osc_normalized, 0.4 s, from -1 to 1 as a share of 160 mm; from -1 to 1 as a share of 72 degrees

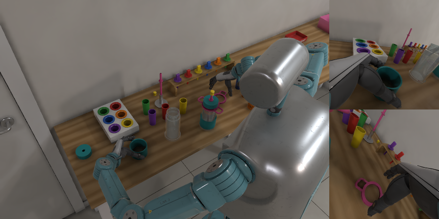R 432 -367 925, 0 0 -100, 99 17 0, 96, tips 15 -9 124, 21 103 125, 4 104 125. L 509 175 906, -32 -78 -53, -93 38 1, 96, tips 15 12 123, 21 -106 124, 4 -106 125. Base. Camera -84 649 1917, 47 -52 -72, -75 -67 -1

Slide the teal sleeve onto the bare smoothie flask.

[0.000, 0.000, 0.000, 0.000, 0.000, 0.000, -1.00, 0.000, 0.000, 0.000, 0.000, 0.000, 0.000, 0.000, 0.000, 0.000, -0.004, -0.011, -0.007, 0.000, 0.000, 0.000, -1.00, 0.000, -0.031, 0.006, 0.000, 0.031, 0.006, 0.000, 0.034, 0.000, 0.000, 0.000, 0.000]
